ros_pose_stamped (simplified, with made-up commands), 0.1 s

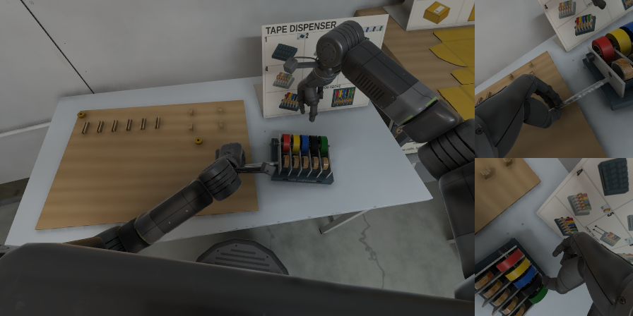R 537 -145 136, -39 -20 -90, 85 29 -44, 29, tips 15 17 124, 15 78 126, 6 44 74, -10 40 66, -21 39 59. L 385 40 42, 13 -17 -98, -98 -18 -10, 5, tips 15 -35 124, 25 -55 126, 6 -56 125, -10 -41 58, -21 -40 53. Base. Head 7 58. Camera 78 8 621, 50 7 -87, 12 -99 0
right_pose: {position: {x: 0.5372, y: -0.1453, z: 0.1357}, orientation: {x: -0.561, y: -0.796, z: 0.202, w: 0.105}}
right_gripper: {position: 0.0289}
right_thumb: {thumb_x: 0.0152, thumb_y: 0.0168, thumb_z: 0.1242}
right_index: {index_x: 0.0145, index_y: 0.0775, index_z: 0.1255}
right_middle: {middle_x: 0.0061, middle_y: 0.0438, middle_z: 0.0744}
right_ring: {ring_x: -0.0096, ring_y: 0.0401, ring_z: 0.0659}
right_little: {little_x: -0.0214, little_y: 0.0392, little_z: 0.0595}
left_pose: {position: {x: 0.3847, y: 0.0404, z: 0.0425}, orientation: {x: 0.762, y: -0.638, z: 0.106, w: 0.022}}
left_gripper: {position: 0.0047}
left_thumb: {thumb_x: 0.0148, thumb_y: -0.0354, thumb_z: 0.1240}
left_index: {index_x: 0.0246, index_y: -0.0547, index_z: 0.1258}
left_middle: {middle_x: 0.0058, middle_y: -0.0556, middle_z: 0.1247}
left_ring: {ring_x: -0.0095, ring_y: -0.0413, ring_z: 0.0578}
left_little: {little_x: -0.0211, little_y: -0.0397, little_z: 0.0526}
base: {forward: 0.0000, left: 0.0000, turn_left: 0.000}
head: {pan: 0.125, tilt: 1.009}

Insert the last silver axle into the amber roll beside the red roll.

right_pose: {position: {x: 0.5371, y: -0.1454, z: 0.1357}, orientation: {x: -0.561, y: -0.796, z: 0.202, w: 0.105}}
right_gripper: {position: 0.0290}
right_thumb: {thumb_x: 0.0154, thumb_y: 0.0168, thumb_z: 0.1242}
right_index: {index_x: 0.0145, index_y: 0.0773, index_z: 0.1255}
right_middle: {middle_x: 0.0060, middle_y: 0.0439, middle_z: 0.0746}
right_ring: {ring_x: -0.0096, ring_y: 0.0403, ring_z: 0.0659}
right_little: {little_x: -0.0215, little_y: 0.0392, little_z: 0.0596}
left_pose: {position: {x: 0.3945, y: 0.0491, z: 0.0559}, orientation: {x: 0.729, y: -0.667, z: 0.127, w: -0.089}}
left_gripper: {position: 0.0000}
left_thumb: {thumb_x: 0.0170, thumb_y: -0.0525, thumb_z: 0.1176}
left_index: {index_x: 0.0221, index_y: -0.0447, index_z: 0.1221}
left_middle: {middle_x: 0.0054, middle_y: -0.0480, middle_z: 0.1212}
left_ring: {ring_x: -0.0105, ring_y: -0.0422, ring_z: 0.0560}
left_little: {little_x: -0.0211, little_y: -0.0406, little_z: 0.0518}
head: {pan: 0.122, tilt: 1.008}
